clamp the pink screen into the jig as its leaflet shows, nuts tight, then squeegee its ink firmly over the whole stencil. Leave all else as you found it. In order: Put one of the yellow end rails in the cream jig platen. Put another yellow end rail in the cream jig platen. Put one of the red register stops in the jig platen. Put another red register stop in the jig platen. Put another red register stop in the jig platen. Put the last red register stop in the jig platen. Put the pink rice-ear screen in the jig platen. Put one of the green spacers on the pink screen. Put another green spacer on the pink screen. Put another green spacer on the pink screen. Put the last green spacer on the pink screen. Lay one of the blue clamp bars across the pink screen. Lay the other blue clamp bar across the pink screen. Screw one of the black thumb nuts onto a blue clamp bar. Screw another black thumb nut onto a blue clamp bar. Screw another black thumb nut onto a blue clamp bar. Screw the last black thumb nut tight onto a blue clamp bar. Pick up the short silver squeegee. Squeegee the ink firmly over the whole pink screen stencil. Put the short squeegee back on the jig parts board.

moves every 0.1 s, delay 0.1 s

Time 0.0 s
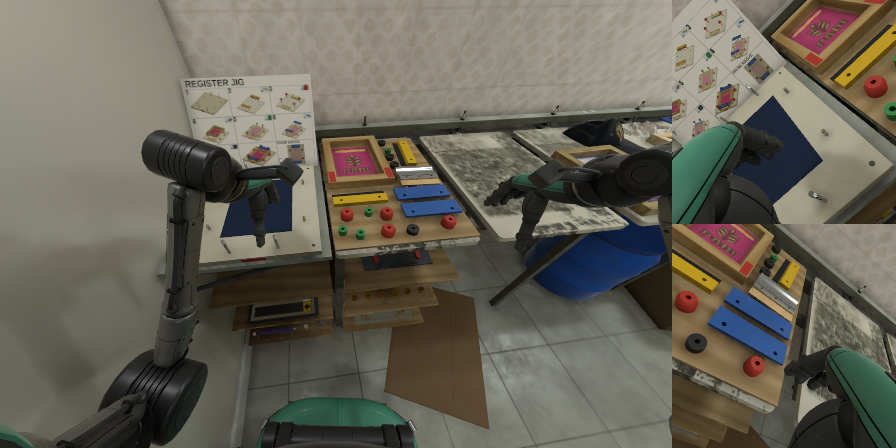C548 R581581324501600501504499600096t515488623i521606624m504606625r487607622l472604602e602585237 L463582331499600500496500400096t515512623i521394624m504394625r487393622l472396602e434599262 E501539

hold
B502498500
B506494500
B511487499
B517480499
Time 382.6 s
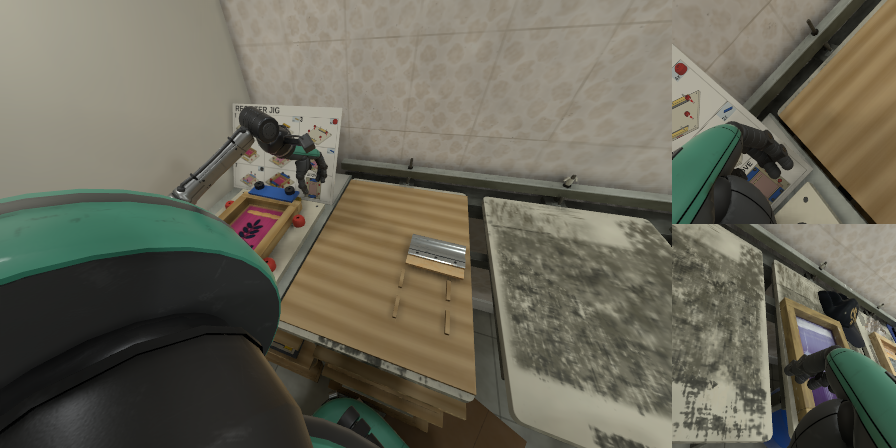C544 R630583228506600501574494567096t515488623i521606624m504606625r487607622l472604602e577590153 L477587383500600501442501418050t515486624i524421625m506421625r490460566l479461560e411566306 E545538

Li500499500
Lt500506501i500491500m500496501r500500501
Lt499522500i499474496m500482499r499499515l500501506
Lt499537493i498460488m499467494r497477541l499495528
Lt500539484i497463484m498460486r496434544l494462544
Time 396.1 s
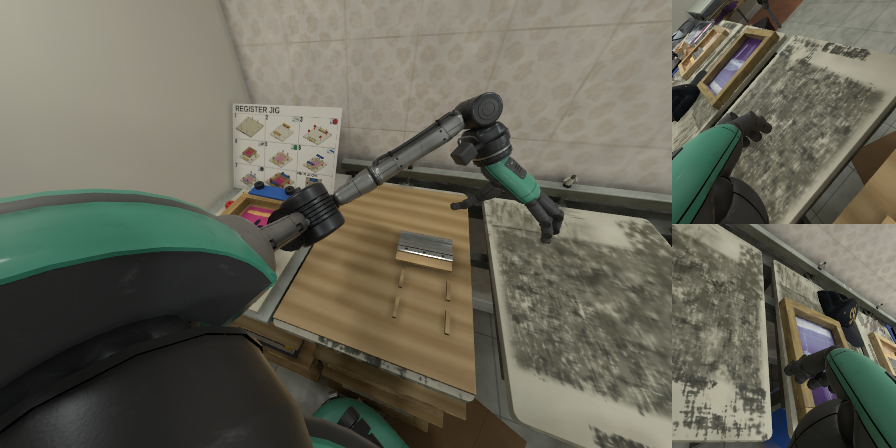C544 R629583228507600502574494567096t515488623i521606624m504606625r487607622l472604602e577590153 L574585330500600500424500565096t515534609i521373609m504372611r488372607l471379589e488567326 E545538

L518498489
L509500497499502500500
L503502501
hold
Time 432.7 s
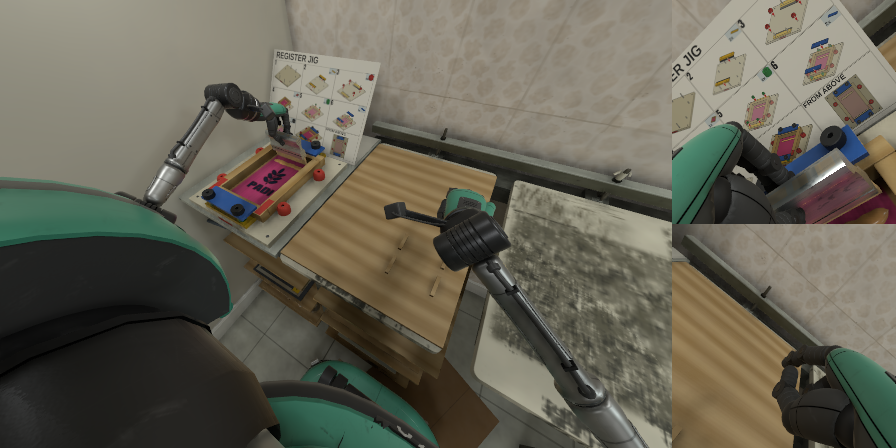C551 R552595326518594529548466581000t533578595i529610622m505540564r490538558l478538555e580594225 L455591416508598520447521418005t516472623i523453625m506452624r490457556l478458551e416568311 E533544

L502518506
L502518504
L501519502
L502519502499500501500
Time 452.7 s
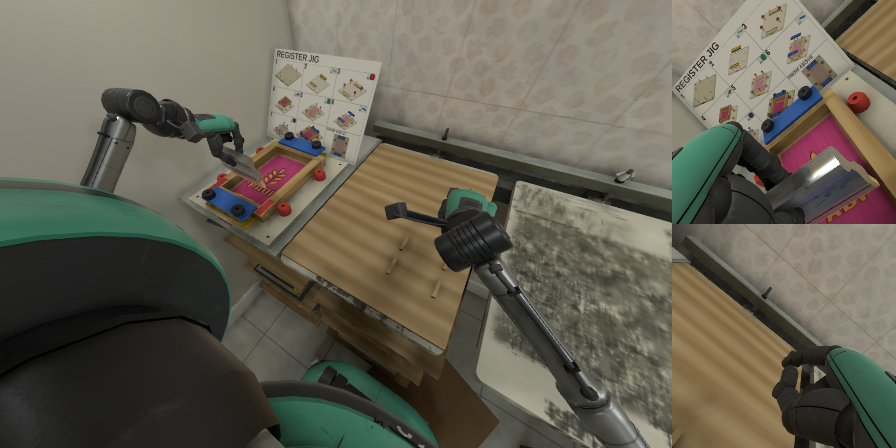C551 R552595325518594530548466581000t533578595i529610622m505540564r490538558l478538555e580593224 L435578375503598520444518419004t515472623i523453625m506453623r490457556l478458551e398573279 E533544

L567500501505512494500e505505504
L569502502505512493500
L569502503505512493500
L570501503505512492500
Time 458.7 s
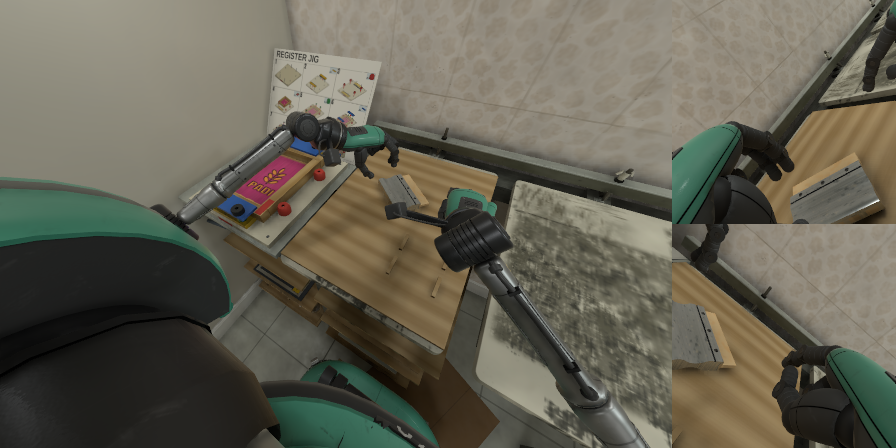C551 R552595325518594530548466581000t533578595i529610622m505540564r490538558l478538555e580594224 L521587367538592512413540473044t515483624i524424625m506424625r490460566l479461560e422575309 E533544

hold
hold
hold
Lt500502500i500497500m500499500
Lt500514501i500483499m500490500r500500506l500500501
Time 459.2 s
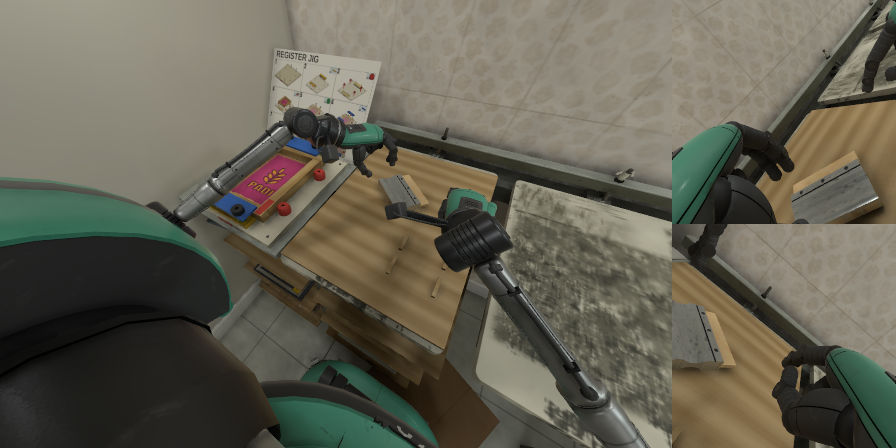C551 R552595325518594529548466581000t533578595i529610622m505540564r490538558l478538555e580594224 L521586367537592512412539473044t515483624i524424625m506424625r490460566l479461560e421573310 E533544

Lt500533497i499468494m499473497r498493527l500500515
Lt498543488i497459487m498457488r496457547l496480540
Lt499535485i497466485m498460485r497422536l492438538
Lt500522485i498479488m499476489r499420509l490419510
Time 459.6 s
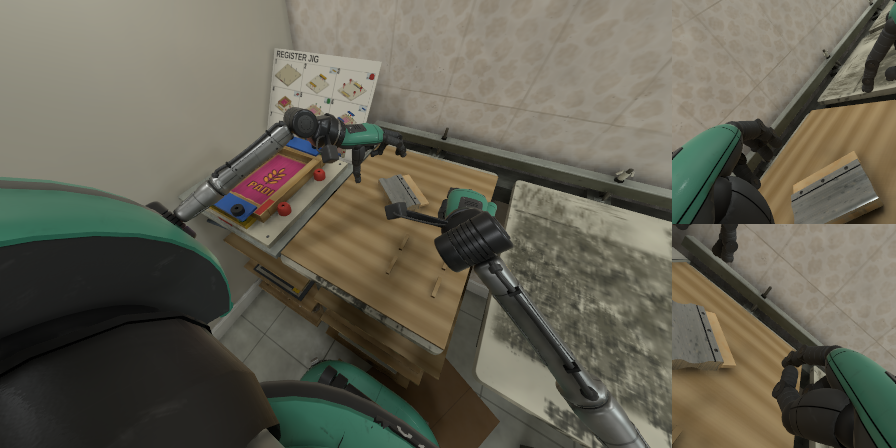C551 R552595325518594530548466581000t533578595i529610622m505540564r490538558l478538555e580594224 L521586367537592512412539473096t514521619i522385617m505388619r490437608l477453591e421573310 E533544

Lt501510491i500490493m499488492l494437484
Lt501505495i500496497l498471480
Lr500494496l500491490
R504498500 L504503502499497501500
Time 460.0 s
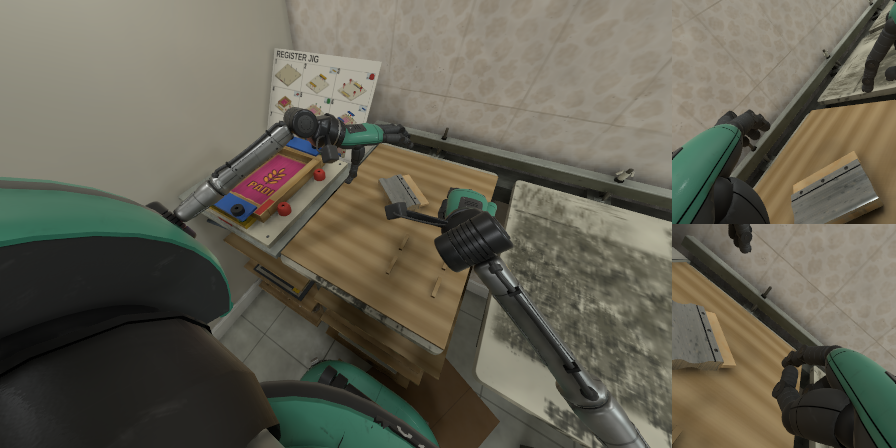C551 R552595325518594530548466581000t533578595i529610622m505540564r490538558l478538555e580594224 L521586367538592512412539473096t515536607i521370607m504370608r488371606l469377586e421573310 E533544

R509489498499501501500 L507505503498491502500
R524485494498502501500 L512508503497483504500
R542487488496503502500 L517511504496474506500
R557492481495504503500e517493491 L520513505495467508500
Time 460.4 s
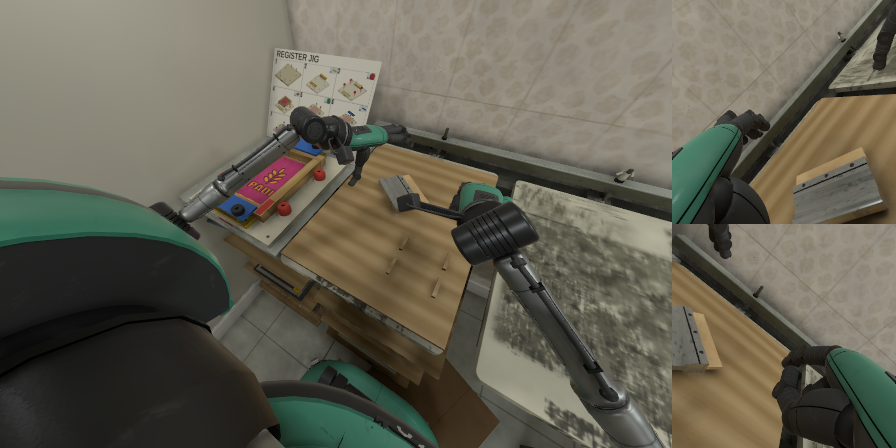C551 R558590323517594528549467581000t533578595i529610622m505540564r490538558l478538555e582593224 L523588367532594515416535458096t515537606i521370607m504370608r488369604l470377586e423574310 E533544

R563494477494504504500 L522514507494462508500
R563494473494504504500 L523515508492459508500
R561494469493504505500 L523516509491458507500
R558493464494505504500 L522516509490459505500
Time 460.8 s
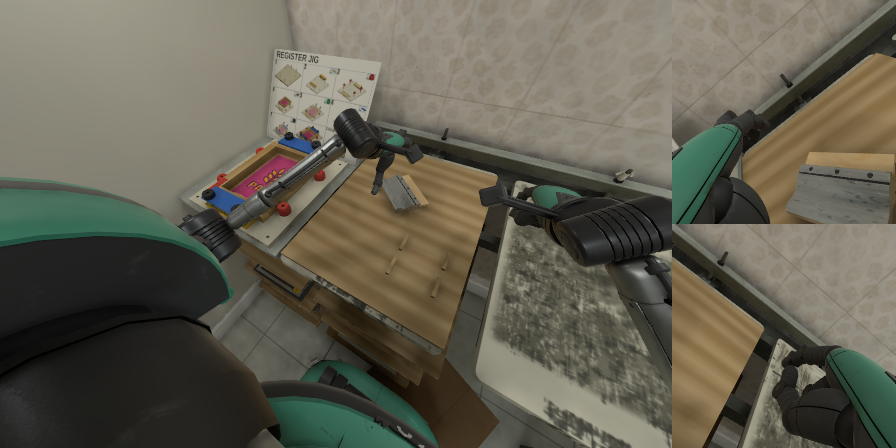C551 R582586312514597520555476580000t533578595i529610622m505540564r490538558l478538555e591590214 L530593369513598517447521418096t515537606i521370607m504370608r488369604l470377586e439582312 E533544

R554493460494505504500 L522516509490459504500
R549493455494505504500e516490472 L521516508490461503500
R546494451494504504500 L520515508490464502500
R542494447494504504500 L516517507492471501500
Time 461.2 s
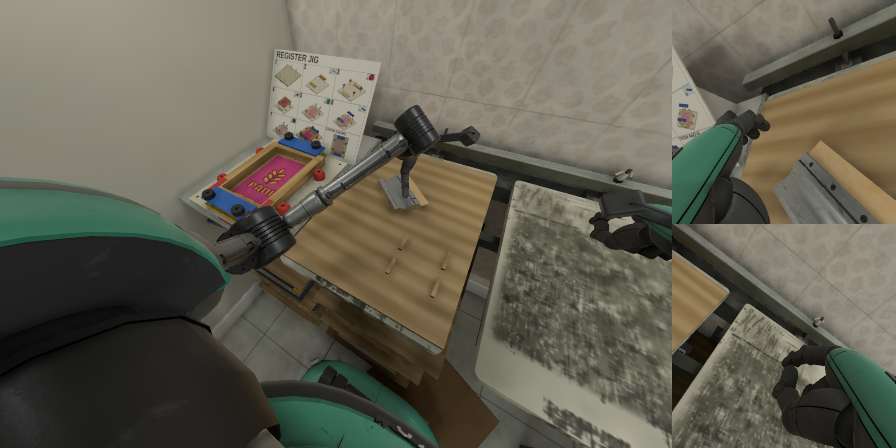C551 R602582294509599512562486577000t533578595i529610621m505540564r490538558l478538555e598587200 L538598371501600507498507400096t515537606i521370607m504370608r488369604l470377586e465583313 E533544

R538494445494504504500 L511519505495481501500
R535494445494504504500 L506517503497490500500
R531494445495504504500 L503510502
R526495451495503504500
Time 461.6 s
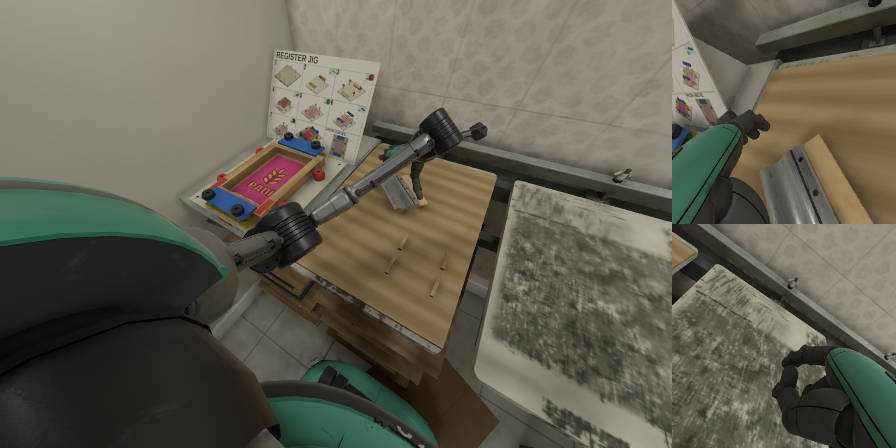C551 R616579271503600504567494574000t533578595i529610621m505540564r490538558l478538555e599583183 L541604372500600500522500402096t515537606i521370607m504370608r488369604l470377586e478581312 E533544

R521497462496503503500
R515499476 L503503502
hold
hold
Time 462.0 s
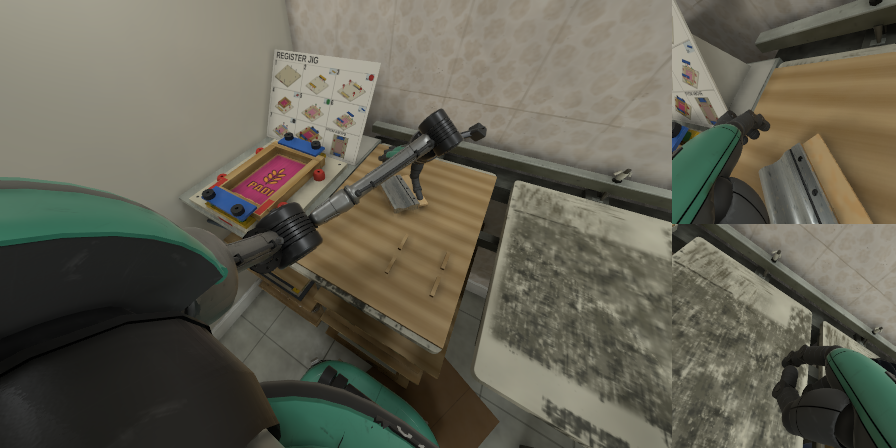C551 R622577256500600501569499572000t533578595i529610622m505540564r490538558l478538555e596583173 L541604373500600500522500402096t515537606i521370607m504370608r488369604l470377586e478581312 E533544

R502501502499500500500
R502501501
hold
L504506501
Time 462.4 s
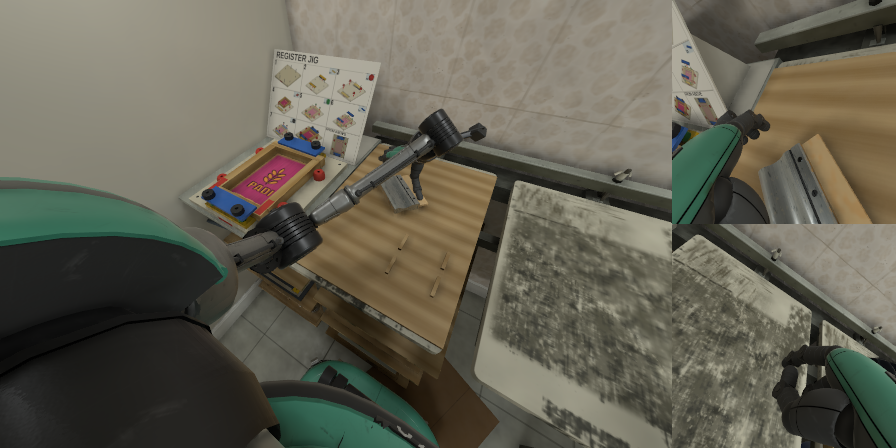C551 R622577256500600500569500572000t533578595i529610621m505540564r490538558l478538555e596582173 L541604373500600500522500402096t515537606i521370607m504370608r488369604l470377586e478581311 E533544

L505513500
L506519500
L505519501
R502502501 L503517501
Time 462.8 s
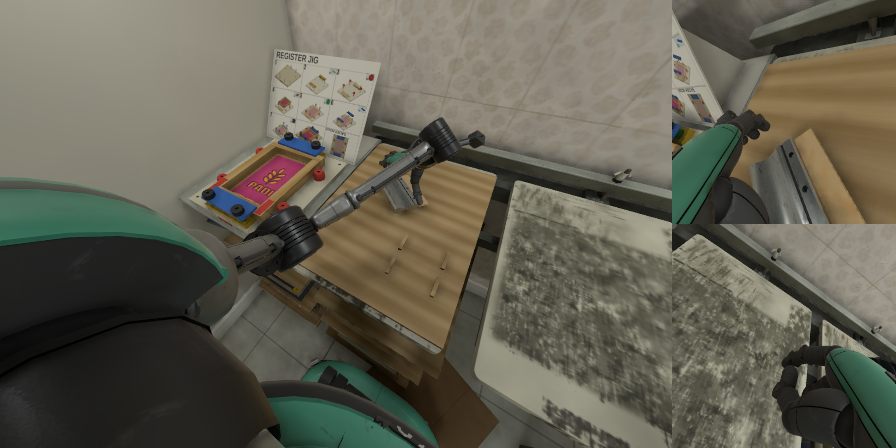C551 R622577256500600500569500572000t533578595i529610621m505540564r490538558l478538555e596582173 L542608372500600500522500402096t515537606i521370607m504370608r488369604l470377586e478582311 E533544

L503516501
L502516501
L503515502
L503513502
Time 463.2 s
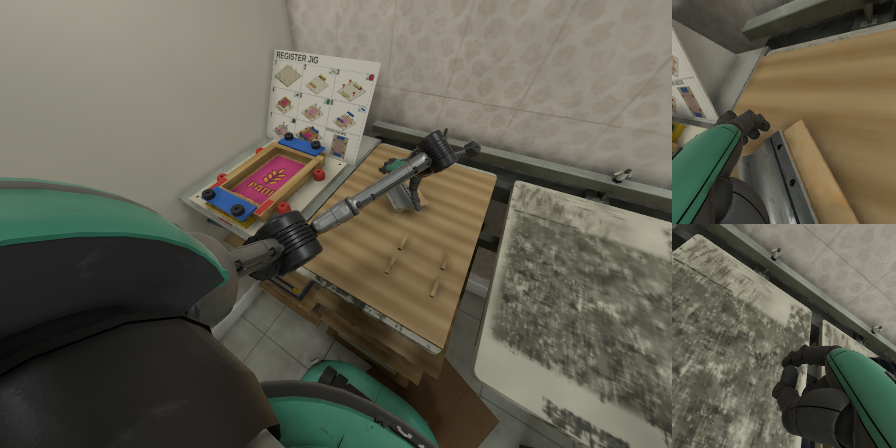C551 R622577256500600500569500572000t533578595i529610621m505540564r490538558l478538555e596583173 L542614372500600500522500402096t515537606i521370607m504370608r488369604l470377586e477583309 E533544

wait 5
L502503502
hold
L502503502
hold
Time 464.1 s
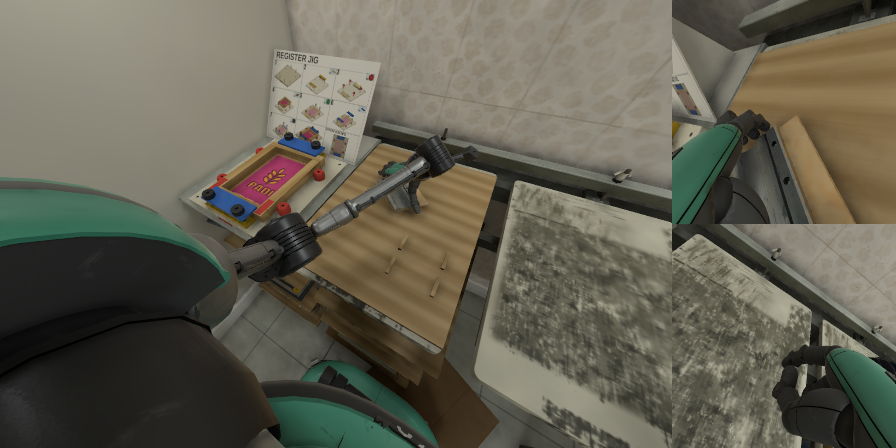C551 R622577256500600500569500572000t533578595i529610621m505540564r490538558l478538555e596583173 L542616372500600500522500402096t515537606i521370607m504370608r488369604l470377586e477584309 E533544

hold
Lt500495505i500506505m500505505r500505505l502505506
hold
Li500506505m500505504r500506505l501505505
Lt500496503i500506504m500505504r500506505l500505505
Lt500496503i500504503m500505504r500506504l500506505
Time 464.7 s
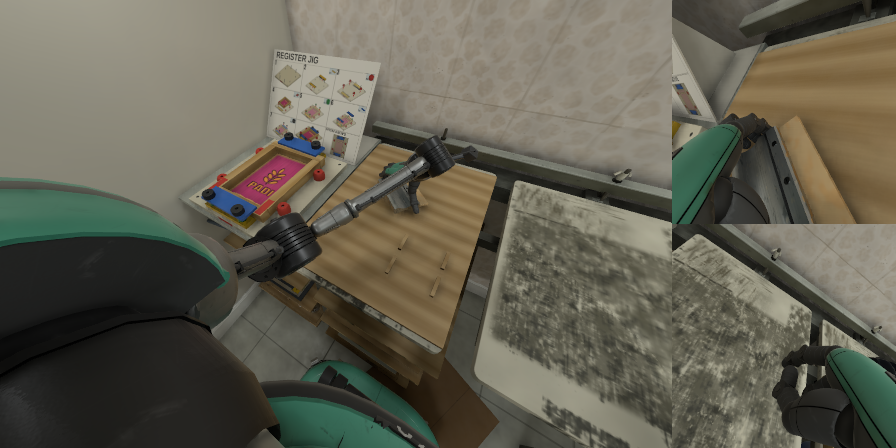C551 R622577256500600500569500572000t533578595i529610621m505540564r490538558l478538555e596583173 L542616372500600500522500402096t515533610i521376612m504375613r488374609l472384593e477584309 E533544

Lt500496503i500501500m500505504r500506504l500505504
Lt500501499m500505504r500506504l500505503
Li500501500m500501500r500501500l500501501
L503504501t499492504i500506503m500502500r500502501l500497497
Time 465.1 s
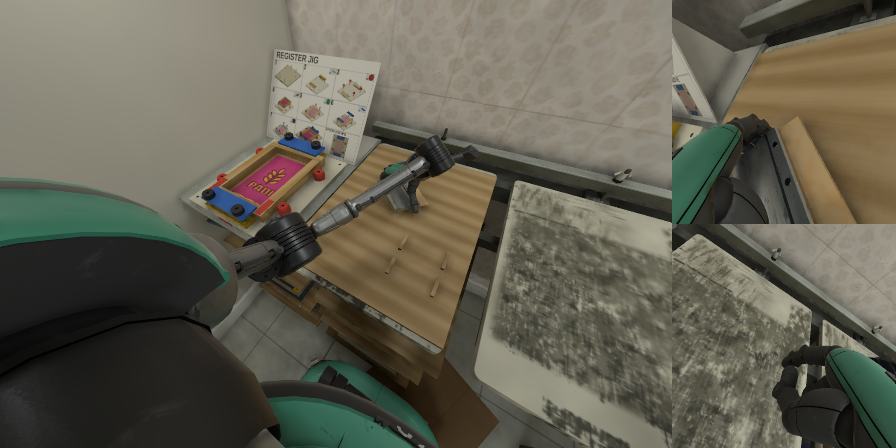C551 R622577256500600500569500572000t533578595i529610621m505540564r490538558l478538555e596583173 L542616372500600500522500402096t516531612i521377613m504380618r488380614l472390598e477584309 E533544

Lt500482509i500510505m500505500r500504502l500497498
Lt500476511i500513506m500508502r500504502l500499499
Lt501480509r500506502
Lt500481508i499513506m500510503r500507503
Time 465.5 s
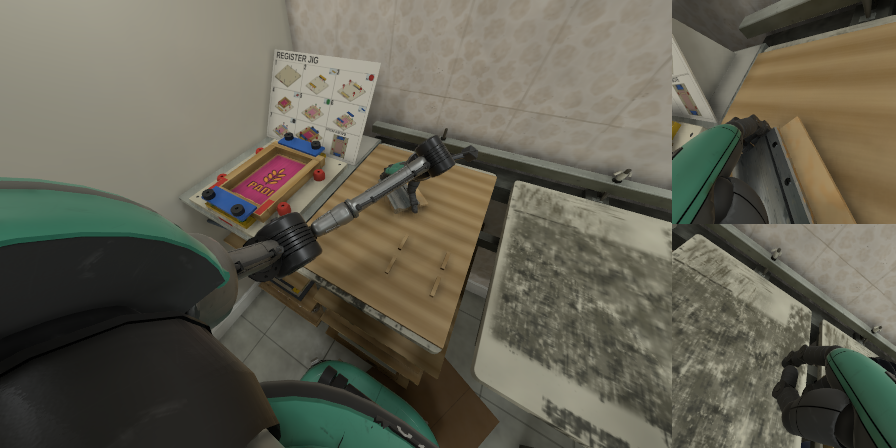C551 R622577256500600500569500572000t533578595i529610621m505540564r490538558l478538555e596583173 L542616372500600500521500402096t516526615i521380614m504380617r488380614l472388597e477584309 E533544

hold
Li500513506r500506502
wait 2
L503493500499501500500
L504482499500505500500t499483507
L507479496500514500500
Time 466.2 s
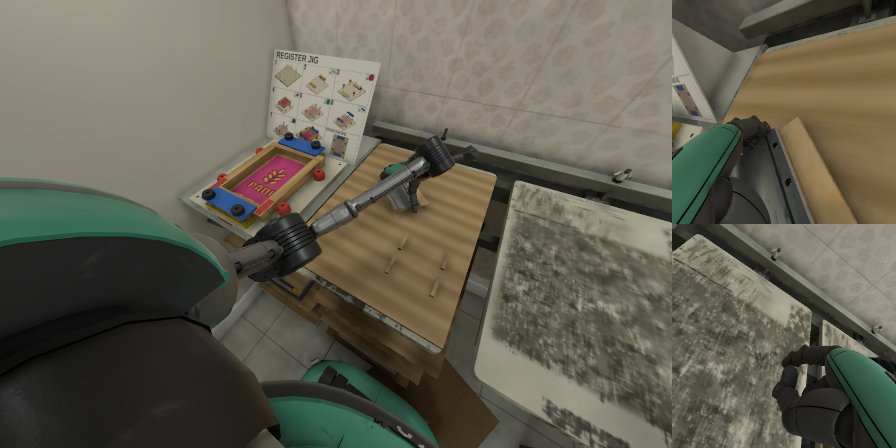C551 R622577256500600500569500572000t533578595i529610621m505540564r490538558l478538555e596583173 L542615372500600500521500402096t517525616i521381615m503382617r487381614l472387596e477584309 E533544

L508486491500523500500t497484506e464506505
L510495487500529500500
L511500486500531500500
L511501486499532499500
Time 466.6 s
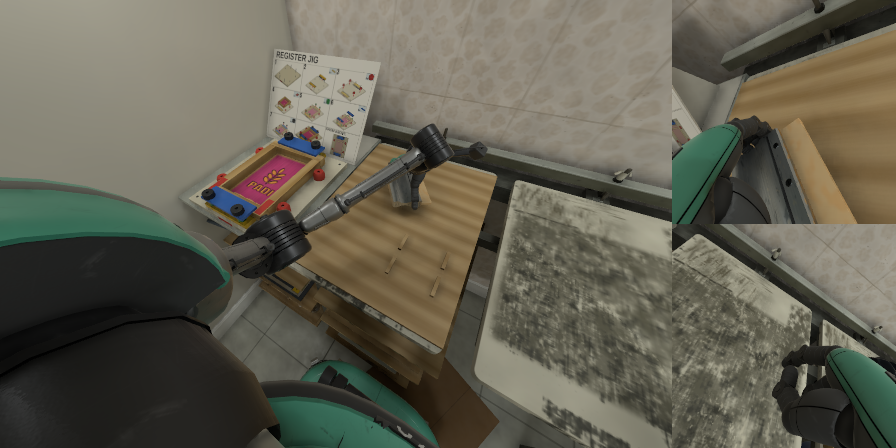C551 R622577256500600500569500572000t533578595i529610621m505540564r490538558l478538555e596582173 L544608368500600501493501400096t516525616i521381615m503382617r487382614l472387596e471584311 E533544

L511501487499532499500t498486506m501510503
L511501486500532499500
L511502486500532500500
L511502486500532500500
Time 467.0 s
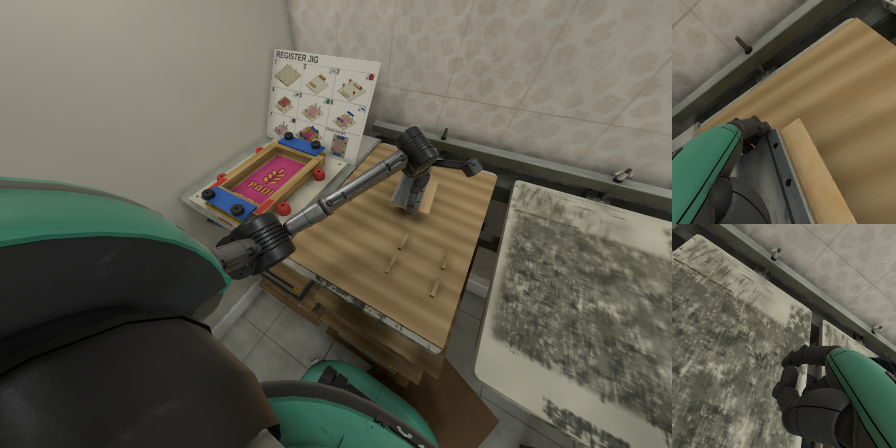C551 R622577256500600500569500572000t533578595i529610621m505540564r490538558l478538555e596582173 L547608362501600501450501414096t516526616i521381615m504382618r487382614l472387596e464585311 E533544

L511502487499531499500t498487505r501506503
L511501487499531499500
L511501487499531500500
L511502486500532500500t497488505i499512505r500507503
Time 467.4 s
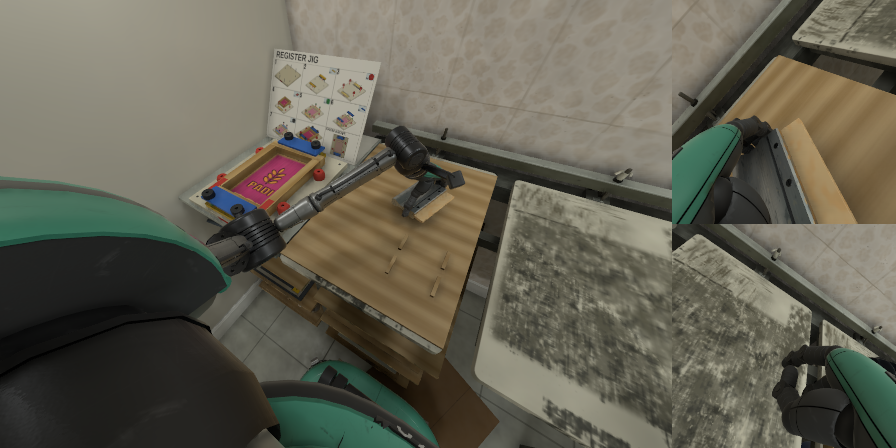C551 R622577256500600500569500572000t533578595i529610621m505540564r490538558l478538555e596582173 L551608356501600500417501444096t516526616i521381615m504382618r488382614l472387596e460584313 E533544

L511502486499532499500
L510502487499532499500
L511501487499532499500t497489504m501510503r501508503
L511501487500532500500
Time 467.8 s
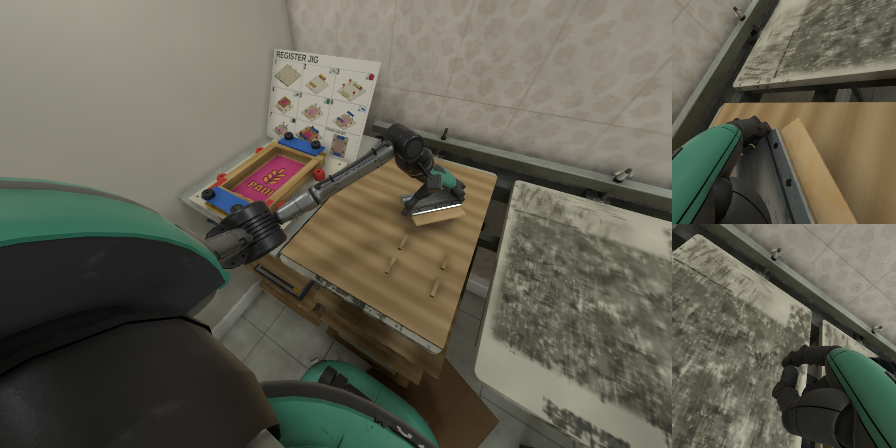C551 R622577256500600500569500572000t533578595i529610621m505540564r490538558l478538555e596582173 L554608349501600500401501486096t516526616i521381615m504382618r488382615l472387596e461581315 E533544

L511501487500531500500
L511502487500531500500
L511503487499531499500
L511507489499528499500
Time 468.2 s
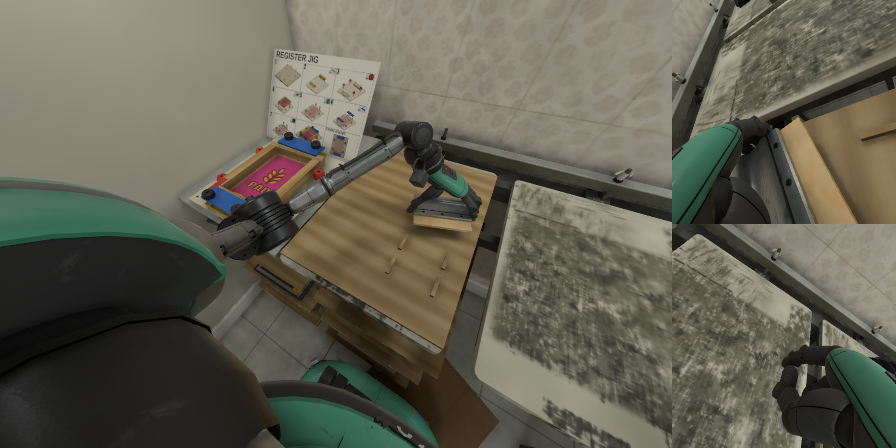C551 R622577256500600500569500572000t533578595i529610621m505540564r490538558l478538555e596582173 L557608343500600500405500530096t517525616i521381615m504382618r488382615l472387596e468577317 E533544

L510513492500522499500
L507519496500513500500t495489504m501511502r501509504
L504520499500506500500
L503513501
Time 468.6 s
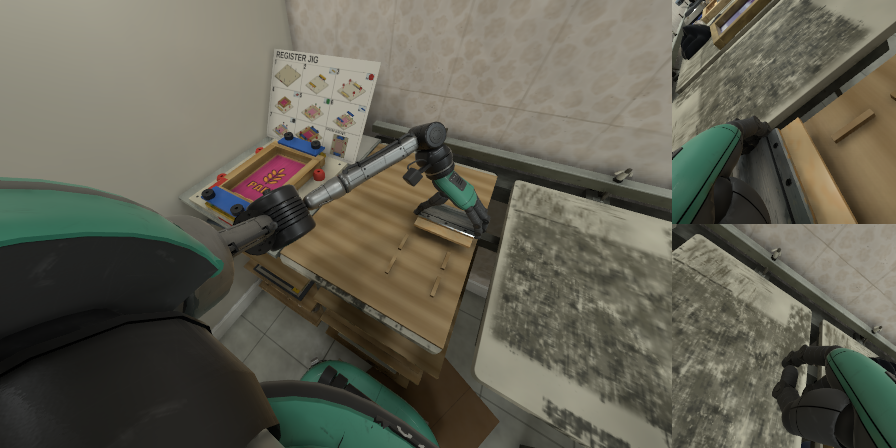C551 R622577256500600500569500572000t533578595i529610621m505540564r490538558l478538555e596582173 L560612339500600499419501558096t517525616i521381615m504382618r488382615l472387596e476575317 E533544

L503506502i500513505m500511503r501511504
hold
hold
L503503502
L503505502
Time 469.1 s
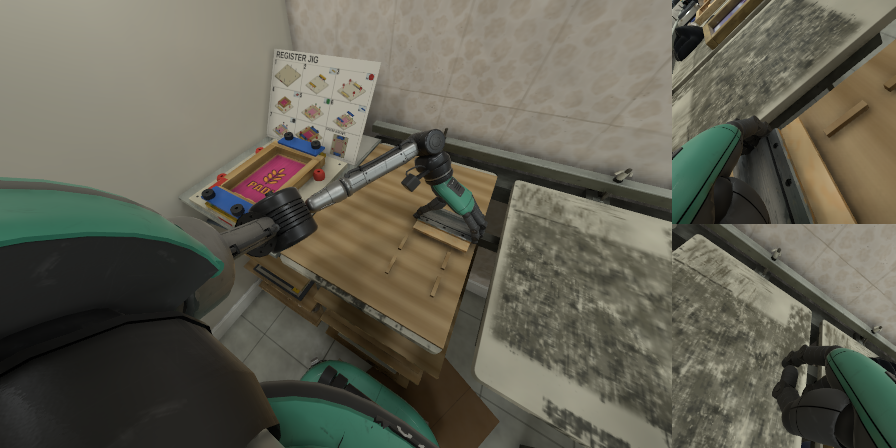C551 R622577256500600500569500572000t533578595i529610621m505540564r490538558l478538555e596582173 L560615339501600499420501559096t516525616i521381615m504382618r488382615l472387596e476576316 E533544

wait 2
Lt497492503i500509504m501509502r500508503
Lt499497501i500503502m500503501r500503501
Lt500501500i500499500m500499500r500499500
Lt499502499i500500499m500499499r500499499l500498499
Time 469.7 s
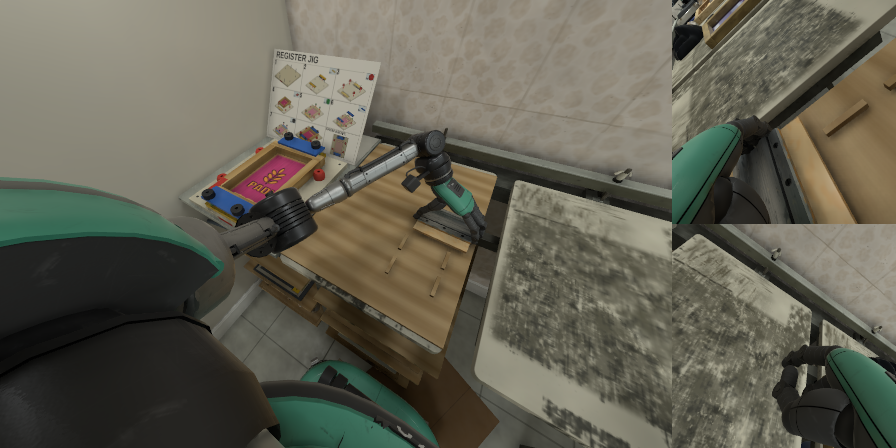C551 R622577256500600500569500572000t533578595i529610621m505540564r490538558l478538555e596582173 L560616339500600500420500559096t517524616i521379614m504381618r488381615l472387596e476576316 E533544

Lt497503498i500500499m500499498r500499499l500497498
Lt497503498i500499499m500499498r500499498l500497497
Lt499506495i500495495m500494494r500494494l499494494
Lt500509491i500493494m500490491r500489490l498490489
Lt500508491m500492493r500491493l498492492
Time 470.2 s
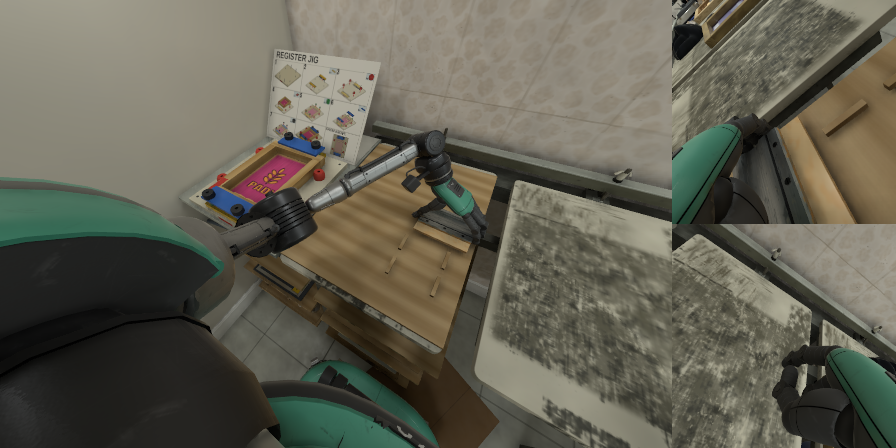C551 R622577256500600500569500572000t533578595i529610621m505540564r490538558l478538555e596582173 L560616339500600500420500559096t515530612i521376612m504377615r488378612l471383592e476576316 E533544

Lt500505493m500496497l499495494
Lt500502496
hold
L503501502t501501498
L503493502
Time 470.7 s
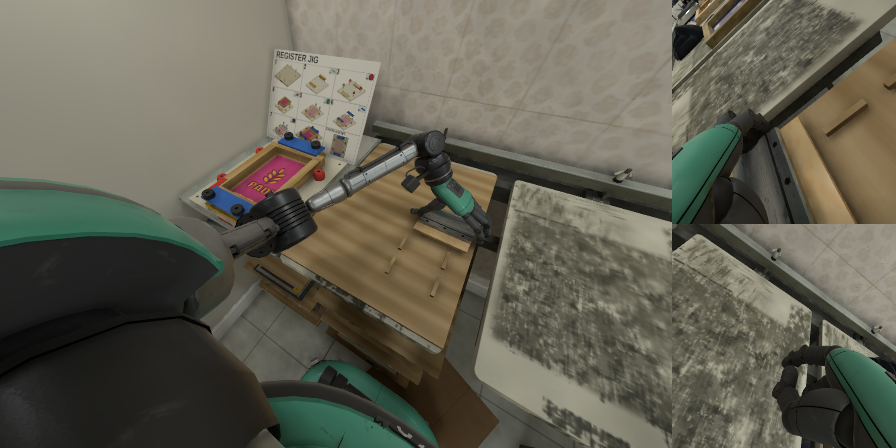C551 R622577256500600500569500572000t533578595i529610621m505540564r490538558l478538555e596582173 L560616339500600500420501559096t514537605i521371607m504370608r487369604l470376584e476576316 E533544

L502484502t502502498
L500476501t502501500
L496474499500500500500t501500501
L488472497
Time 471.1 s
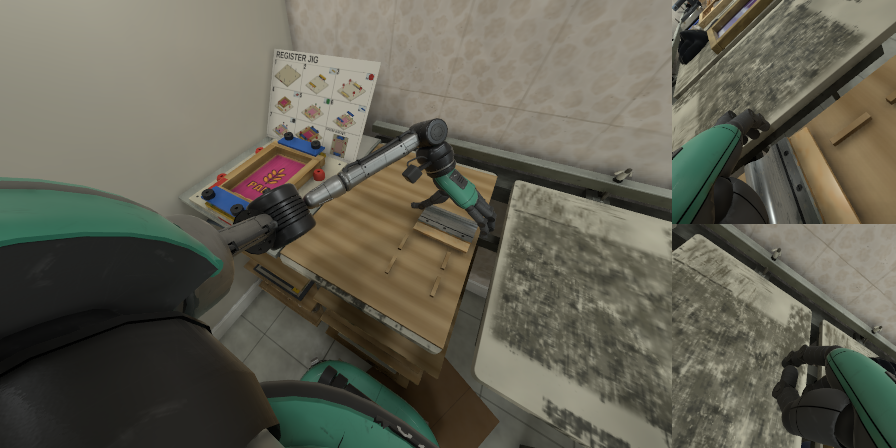C551 R622577256500600500569500572000t533578595i529610621m505540564r490538558l478538555e596582173 L559608338501600500420501559096t515537605i521371607m504370608r487369604l470376584e475575317 E533544

L479473494
L474473491
L472473490e453500505
L472473490
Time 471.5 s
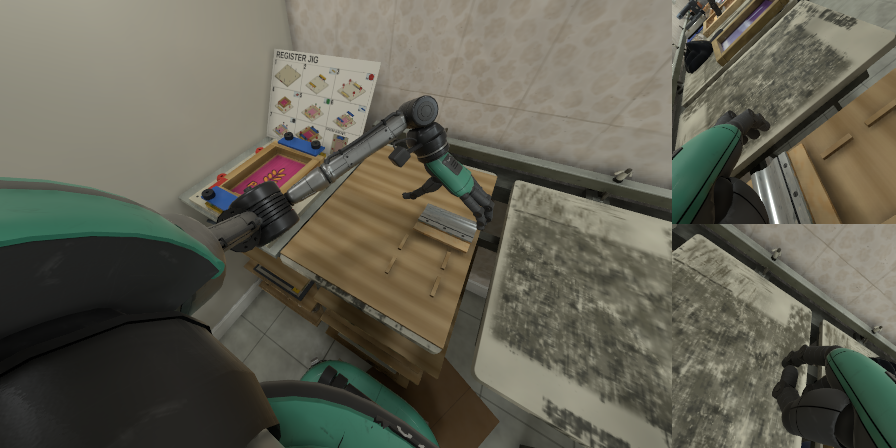C551 R622577256500600500569500572000t533578595i529610621m505540564r490538558l478538555e596582173 L550596335501600500420501559096t515536606i521371607m504370608r487369604l470376584e467574320 E533544

L473473490
L476478491
L482482494
L491491497500500501500
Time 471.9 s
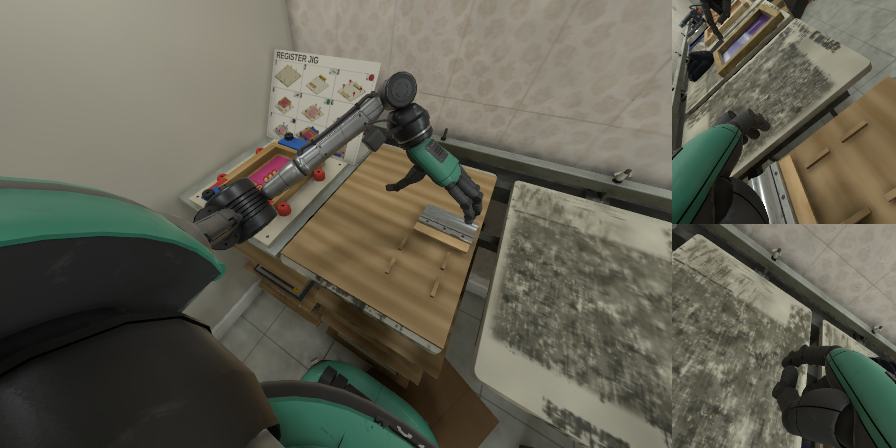C551 R622577256500600500569500572000t533578595i529610621m505540564r490538558l478538555e596583173 L539586331501600500420501559096t515536606i521371607m504370608r488369604l470376584e457573322 E533544

L498497500
hold
hold
hold
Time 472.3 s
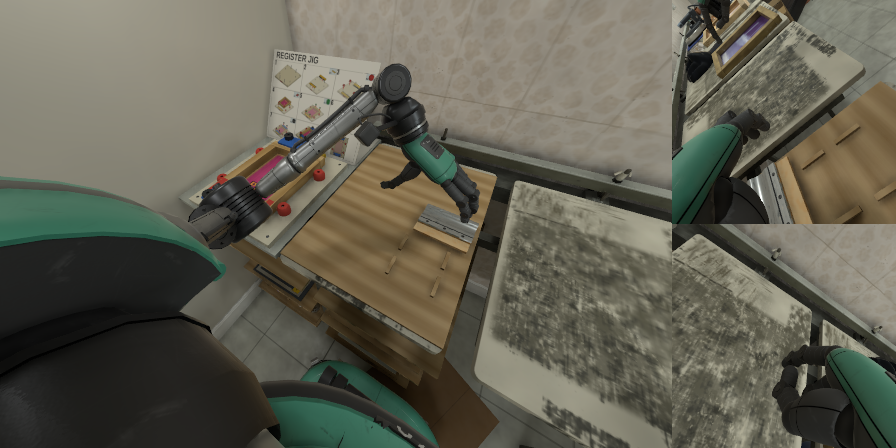C551 R622577256500600500569500572000t533578595i529610621m505540564r490538558l478538555e596583173 L537584330500600500419500559096t515536606i521371607m504370608r488369604l470376584e455572322 E533544

hold
L503501502499500500500
hold
hold
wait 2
